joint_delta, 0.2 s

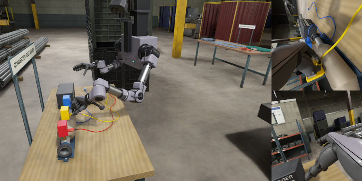R joints -38 43 136 -44 -44 135, 412 -346 198, 83 31 -47, 50 -78 37, 96, tips 15 -12 123, 26 105 124, 5 106 125, -16 106 122, -40 102 103. L joints 35 19 88 60 -84 -111, 672 282 141, 77 -8 -63, 18 98 10, 2, tips 14 -35 123, 21 -58 125, 5 -45 63, -12 -43 56, -28 -40 51. Torso joints 440. Base. Camera 921 1277 708, -53 -75 -39, -82 57 2

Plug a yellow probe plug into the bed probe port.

R499502500499499503500 L501499499500499500498t500501500i500500500m500501500r500500500l500500500 B500500500
